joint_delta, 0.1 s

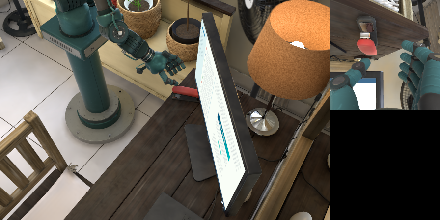R joints 20 36 122 -33 -9 -136, 623 -29 93, 61 35 -71, -50 87 0, 55, tips 0 -37 144, 35 36 147, 12 36 147, -12 36 147, -35 36 146. Camera 1079 -766 1093, -32 47 -82, 82 57 0

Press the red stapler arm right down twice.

R530455531486527483507t500497500i500503500m500503500r500502500l500503500
